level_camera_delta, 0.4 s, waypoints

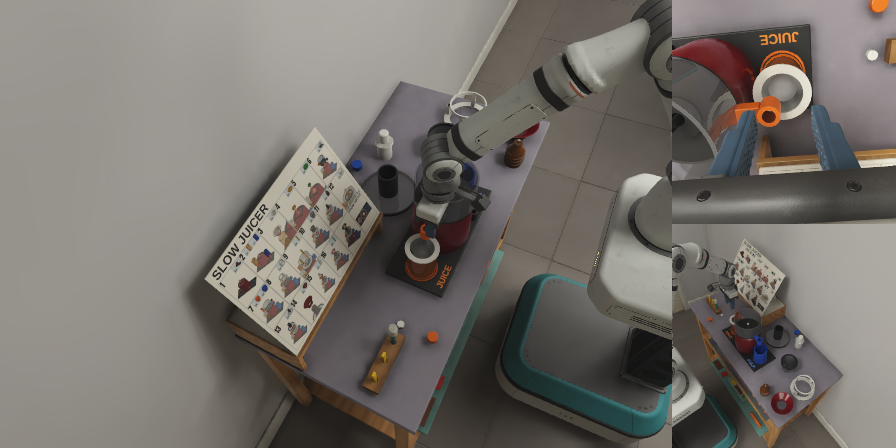R 106 919 566, 0 100 1, -49 1 -87, 42. Camera 1177, -10 84 53, 99 12 0

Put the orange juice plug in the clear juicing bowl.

R493608399500499500500
